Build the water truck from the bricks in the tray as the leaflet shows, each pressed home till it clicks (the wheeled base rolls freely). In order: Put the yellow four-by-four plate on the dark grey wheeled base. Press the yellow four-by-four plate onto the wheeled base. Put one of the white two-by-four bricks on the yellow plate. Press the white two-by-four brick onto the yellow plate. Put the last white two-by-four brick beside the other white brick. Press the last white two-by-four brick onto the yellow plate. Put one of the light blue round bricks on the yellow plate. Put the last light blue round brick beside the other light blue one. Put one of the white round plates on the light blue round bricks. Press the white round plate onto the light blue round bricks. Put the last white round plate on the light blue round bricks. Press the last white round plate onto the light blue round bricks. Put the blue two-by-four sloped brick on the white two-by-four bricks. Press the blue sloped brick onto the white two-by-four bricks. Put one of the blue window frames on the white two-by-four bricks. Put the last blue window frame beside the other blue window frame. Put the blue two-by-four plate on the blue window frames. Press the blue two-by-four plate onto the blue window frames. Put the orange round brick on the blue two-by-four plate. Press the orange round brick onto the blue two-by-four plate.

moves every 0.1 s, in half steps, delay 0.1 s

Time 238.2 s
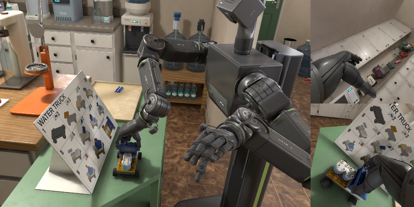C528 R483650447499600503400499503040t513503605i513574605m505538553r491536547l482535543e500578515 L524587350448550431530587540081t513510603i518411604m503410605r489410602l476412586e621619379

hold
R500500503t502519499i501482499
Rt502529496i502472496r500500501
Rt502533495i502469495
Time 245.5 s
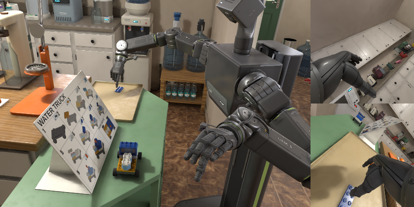C528 R456654599500600497475497403049t513498605i513581605m505536562r492534556l482533550e531592614 L524587350448550431530587540081t513510603i518411604m503410605r489410602l476412586e622619379

R491536551
R495530526
R499522512
hold
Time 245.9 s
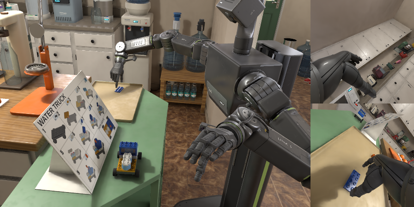C528 R454659607500600498475498403049t513498605i513581605m505536562r492534556l482533550e525594610 L524587350448550431530587540081t513510603i518411604m503410605r489410602l476412586e622619379

hold
hold
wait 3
R501498496
hold
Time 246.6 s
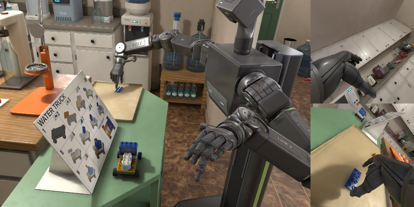C528 R454660608500600499476499403049t513498605i513581605m505536562r492534556l482533550e524595609 L524587350448550431530587540081t513510603i518411604m503410605r489410602l476412586e622619379

hold
hold
hold
R503506500
R503512500
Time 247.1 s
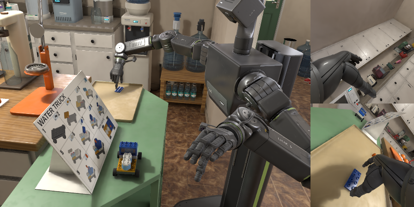C528 R454660607500600499476499403049t513498605i513581605m505536562r492534556l482533550e524595609 L524587350448550431530587540081t513510603i518411604m503410605r489410602l476412586e622619379

R503522500
R503526500
R503528500
R503524500t500501500i500498500
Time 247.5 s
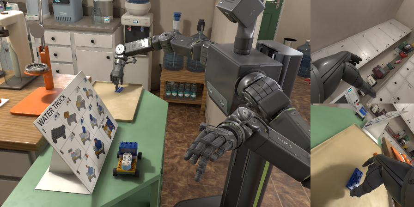C528 R454663607500600499476499403049t513498605i513581605m505536562r492534556l482533550e523596609 L524587350448550431530587540081t513510603i518411604m503410605r489410602l476412586e622619379

R503518500t500505501i500494501
R501512498t500501500i500499500
hold
hold
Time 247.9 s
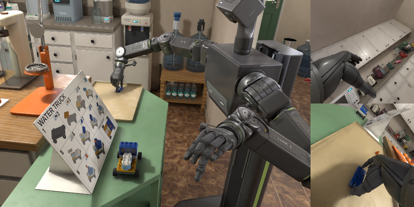C528 R455667607500600499476499403045t513500605i513578606m505536562r492534556l482533550e522598608 L524587350448550431530587540081t513510603i518411604m503410605r489410602l476412586e622619379

hold
hold
Rt500504500i500495500
hold
Ri500495500
